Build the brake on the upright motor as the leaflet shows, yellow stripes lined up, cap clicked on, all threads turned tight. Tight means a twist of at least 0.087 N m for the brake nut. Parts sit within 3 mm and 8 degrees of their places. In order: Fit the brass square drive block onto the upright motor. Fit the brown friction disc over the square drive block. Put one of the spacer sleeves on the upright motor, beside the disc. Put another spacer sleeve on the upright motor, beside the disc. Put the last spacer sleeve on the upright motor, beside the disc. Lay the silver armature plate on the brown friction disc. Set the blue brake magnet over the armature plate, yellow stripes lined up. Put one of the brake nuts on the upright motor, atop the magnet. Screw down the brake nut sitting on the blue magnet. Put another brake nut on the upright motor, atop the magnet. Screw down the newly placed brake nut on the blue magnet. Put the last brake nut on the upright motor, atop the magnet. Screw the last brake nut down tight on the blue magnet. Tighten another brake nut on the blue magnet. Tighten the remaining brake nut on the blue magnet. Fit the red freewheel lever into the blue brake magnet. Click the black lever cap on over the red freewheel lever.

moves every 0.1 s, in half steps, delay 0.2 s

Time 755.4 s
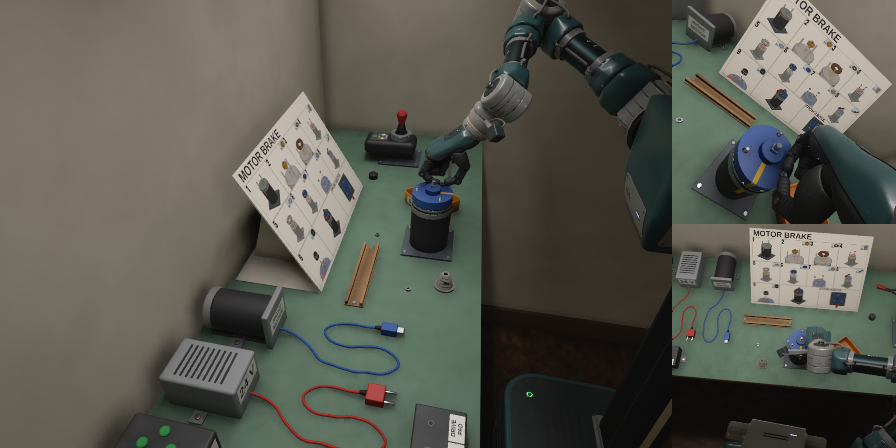C536 R551635467501600499403501524000t517536606i519558607m507543572r490541564l479540558e610567531

R504500497502624502500e433470409
R502500498502620500500t502508496i501493497m500500498r500501499l500501499e450464413
R502500498504590499500t501504499i500497499m500500499r500500499e470470436
R502500498502544500500t501500500i500499500m500500501r500500501l500500501
R502500500t501499500i500501499r500499501l500499501
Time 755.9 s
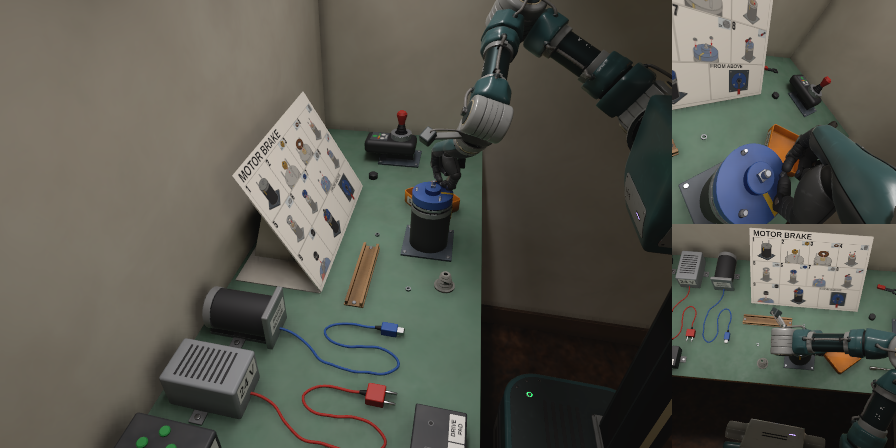C536 R551635466500600498487502599000t516536606i518557607m507544569r490541561l479540556e591558509

Rt501497500i500502499r500500501
Ri500503500
hold
hold
R502494498i500501500m500500502r500500502l500500501
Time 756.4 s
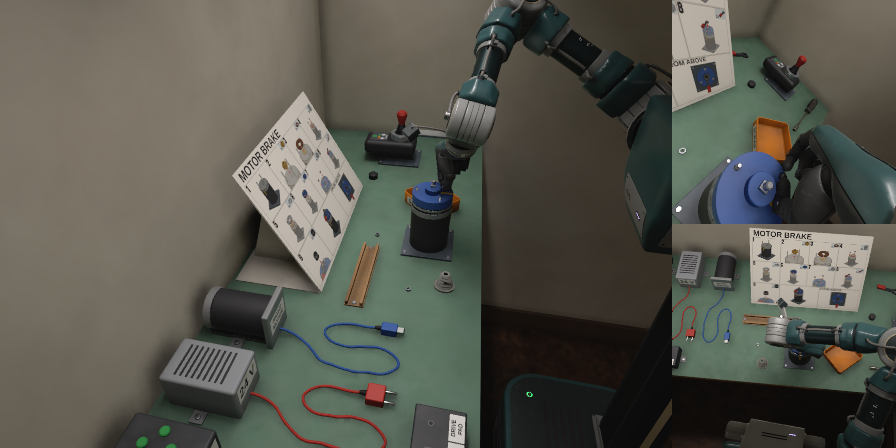C536 R552636467500600499506501600002t516534606i518559607m507544569r491540562l478539556e589557505

R502488498m500500503l500500502e507484493
R502476498t501499500m500500504e514466486
R502462498t501499501i499501501r499500502e518462487
R495454497502482502500t501497501i499503501l501500501
R486456498502452500500r500500502l501500501
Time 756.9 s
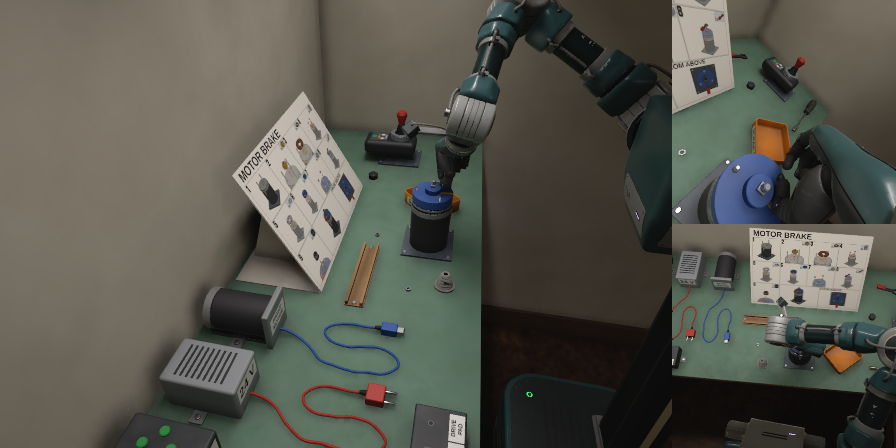C536 R551634467500600499506501600004t516533606i518561607m507543572r491540564l478539557e591553504

R476466500502424500500i500502500r500500501
R469480499500406500500l500500501e540504550
R465492497500398502500e544514562
R465498497500396502500e548526569
R465500497500396502500e550540575
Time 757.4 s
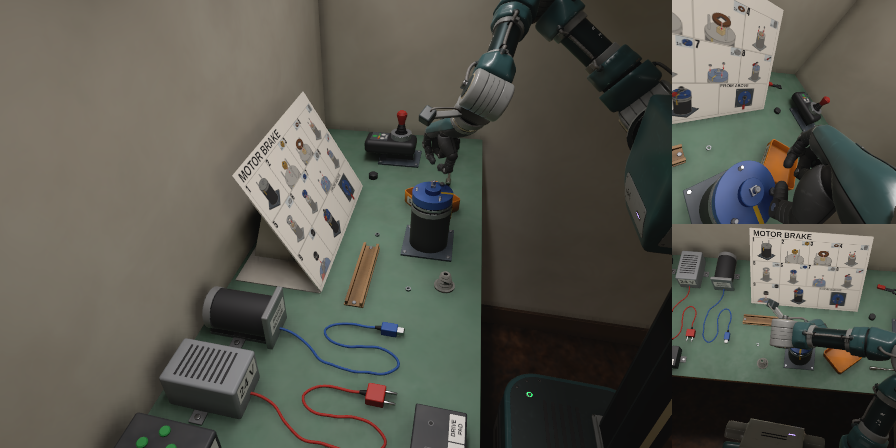C536 R547624467500600500459500591008t517530607i518564608m507543574r490540566l479539559e598549510

R467502497500396502500e553550577
R469504497500398502500e550554571
R471506498498402502500e542556558
R471506498499408504500e532552546
R473506498497416505500
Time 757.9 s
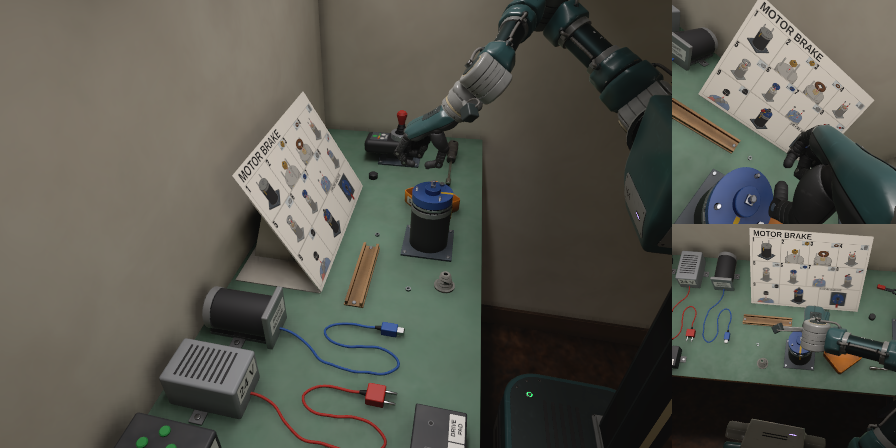C536 R538624467499600500404499530008t517530607i518564608m507543574r490540566l478539560e611558527

R475506498498424502500
R476508500498426502500e489562518
R475510498498424502500e472590515
R476512500498422500500e460606506
R474516500498414500500e443606487
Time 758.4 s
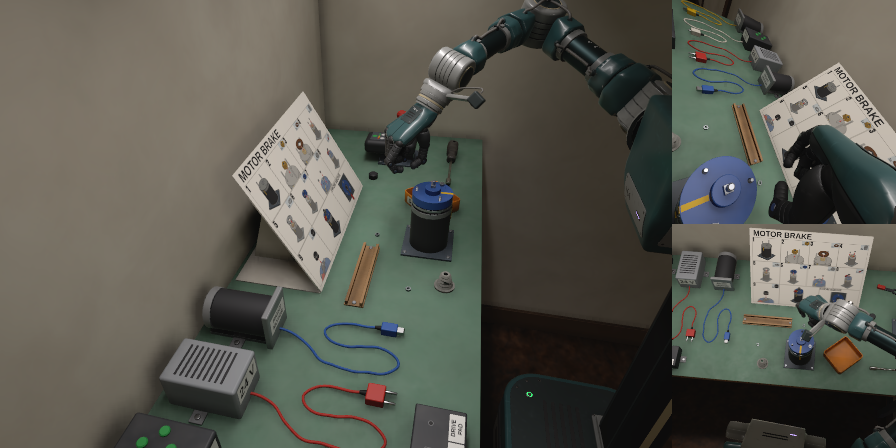C536 R530626468497600498414497448008t517530607i518564608m507543574r490540566l478539560e614571535

R472522500498406500500e432582466
R469532499498402502500
R467542497498404502500
R467564497498428500500
R471584498500460500500
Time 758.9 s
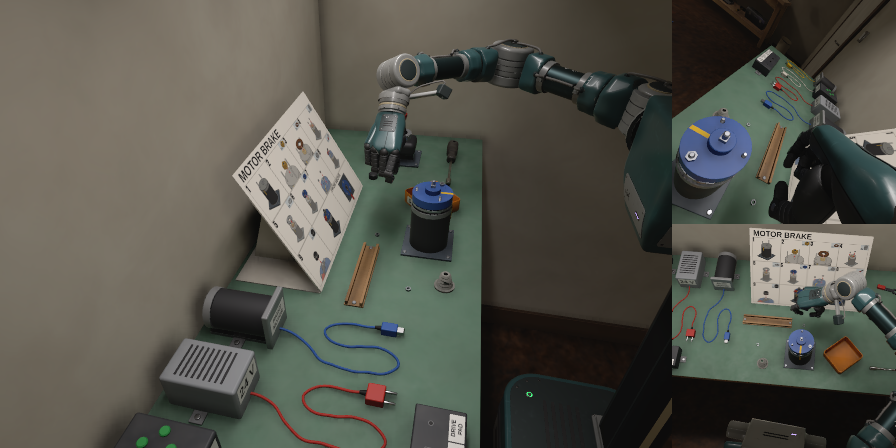C536 R524630469500600495468495405008t517530607i518564608m507543574r490540566l478539560e598594529

R480590501502484502500e473538468
R490582502e489532483
R496570499500500502500e496530490
R498560498
R498548498
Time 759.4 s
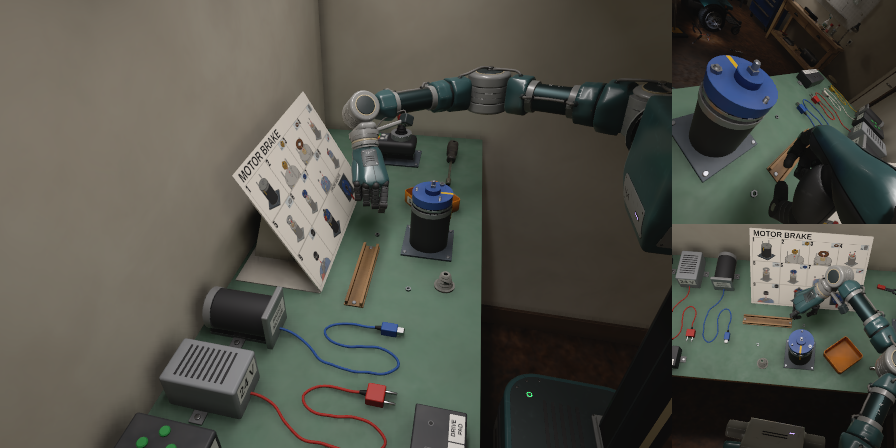C536 R516651469502600494512494401008t517530607i518564608m507543574r490540566l478539560e586604518

R500538498
R502522498
hold
hold
R504506501500494500500
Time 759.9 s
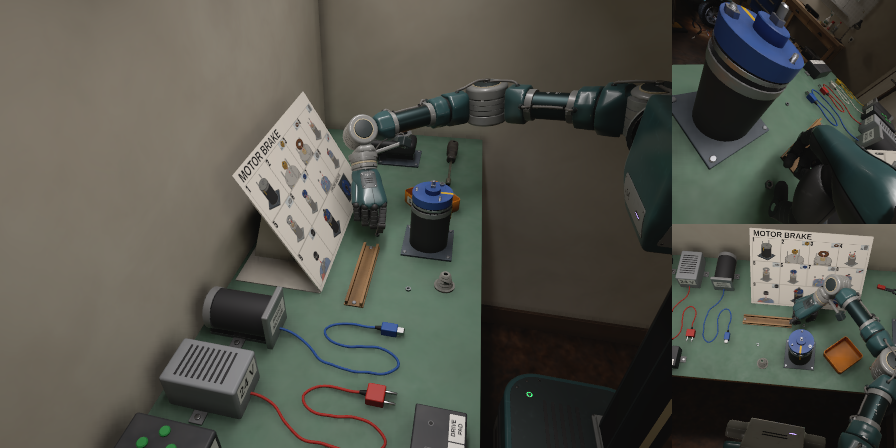C536 R516664469501600494512494401008t517530607i518564608m507543574r490540566l478539560e586610516

R505516503500490500500
R504522501
R502522500
R502520498
R502516498
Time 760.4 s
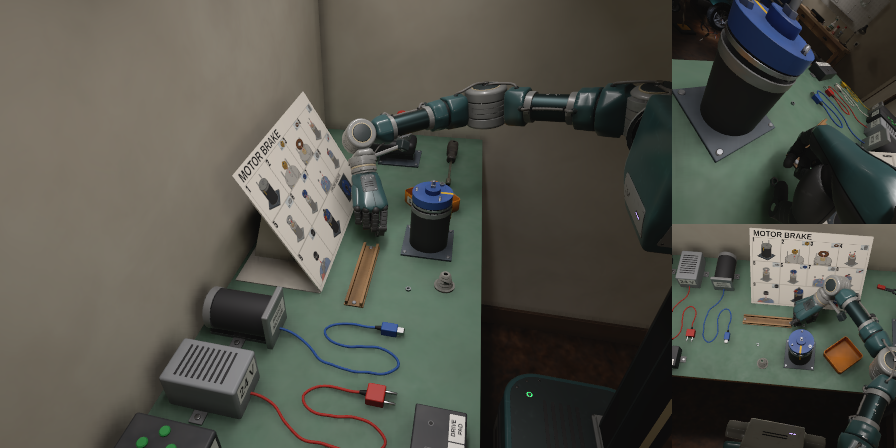C536 R516666469502600494516494402008t517530607i518564608m507543574r490540566l478539560e585612515

R502514498
R502510498t500503500i500497500
Rt500505500i500495500
Ri500495500
Ri501495500
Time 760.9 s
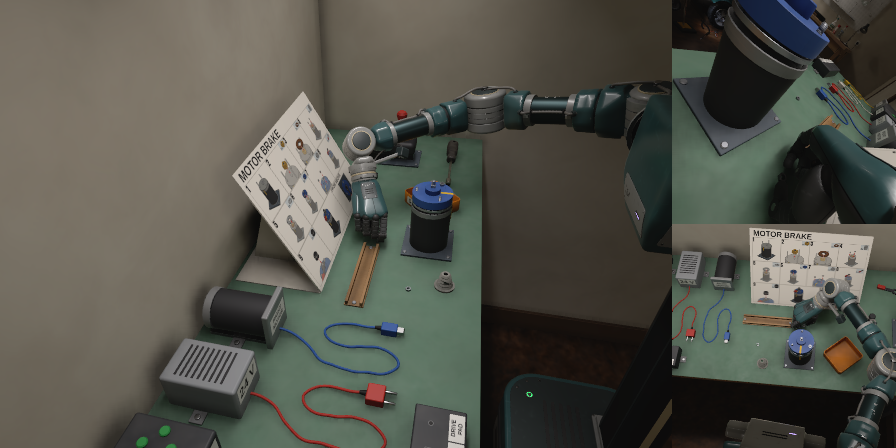C536 R516671469502600494516494401008t517530607i518564608m507543574r490540566l478539560e585614515

Ri501495500
Rt500501500i501495500
hold
Rt500500498i500498498
Rt500502497i500497497m500500497r500500497l500500497
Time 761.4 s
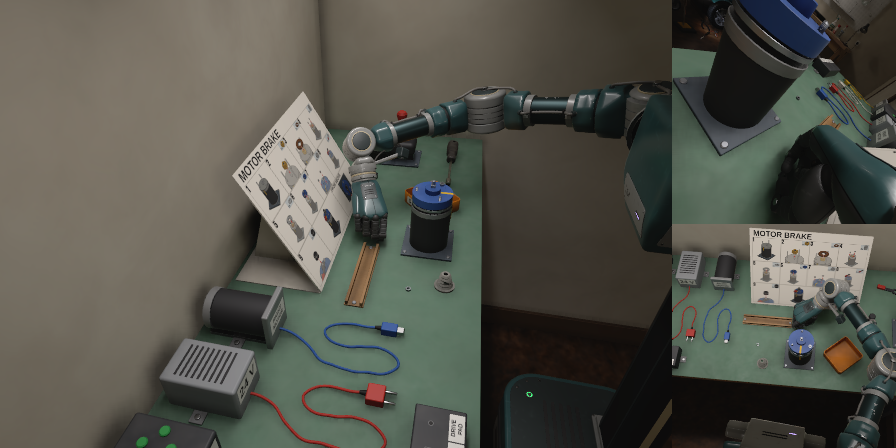C536 R516671469502600494516494401000t517535607i519556609m507543574r490540566l478539560e585614515

Rl501500497
Rt501504499i501496499m500500497r500500497
Rm500500497r500500497l501501498
Rm500500497l500500498
Rm500500497r500500497l500500498
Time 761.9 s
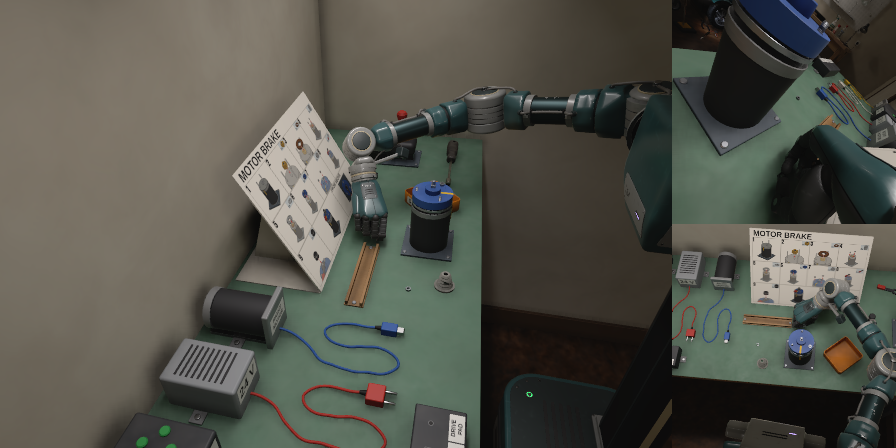C536 R516671469502600494516494401000t517535606i519555608m507544571r490540563l479539557e585614515

R502496498i500496498m500500497r500500497l500500498
R502488498
R502476498m500500497r500501498l500501498
R502466500e494476503
R504452497e495470505
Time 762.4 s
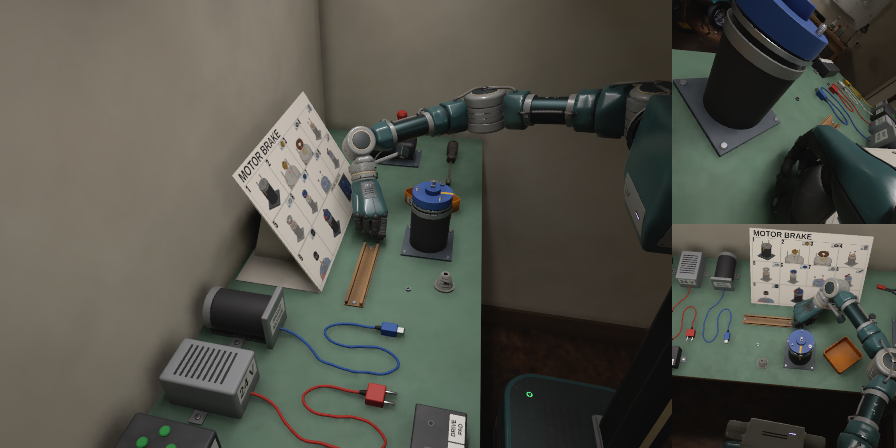C536 R516670469502600494516494401000t518534607i519555608m507544566r490540559l479540554e585613515

R506436497m500501499r500501499
R511422494502498500500
R519410491502496500500
R528400487502492500500
R536398486502486500500e508454511
